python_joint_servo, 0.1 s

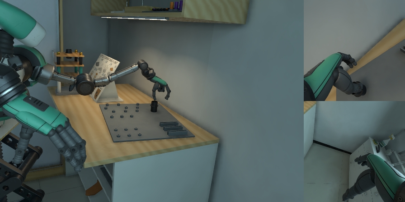R joints 7 68 55 102 76 -103 -6, 401 -548 1036, 0 0 -100, 100 0 0, 96, tips 15 -12 123, 21 106 124, 4 106 125, -13 107 122, -28 104 102. L joints 76 21 -7 53 13 -74 5, 756 385 907, 8 2 -100, -97 -22 -8, 56, tips 15 -11 124, 24 -82 125, 6 -82 126, -10 -41 66, -21 -39 59. Torso joints 167. Base. Camera 540 -1001 1303, 11 95 -29, 99 -9 8
right.servo_j([0.122, 1.192, 0.958, 1.783, 1.334, -1.790, -0.103])
right.gripper.move(0.096)
right.move_thumb(0.015, -0.012, 0.123)
right.move_index(0.021, 0.106, 0.124)
right.move_middle(0.004, 0.106, 0.125)
right.move_ring(-0.013, 0.107, 0.122)
right.move_little(-0.028, 0.104, 0.102)
left.servo_j([1.324, 0.361, -0.119, 0.923, 0.235, -1.290, 0.082])
left.gripper.move(0.056)
left.move_thumb(0.015, -0.011, 0.124)
left.move_index(0.024, -0.082, 0.125)
left.move_middle(0.006, -0.082, 0.126)
left.move_ring(-0.010, -0.041, 0.066)
left.move_little(-0.021, -0.039, 0.059)
torso.move(0.167)
base.move(0.000, 0.000, 0.000)

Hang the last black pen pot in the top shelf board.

right.servo_j([0.122, 1.192, 0.957, 1.782, 1.334, -1.788, -0.104])
left.servo_j([1.304, 0.383, -0.109, 0.948, 0.239, -1.334, 0.084])
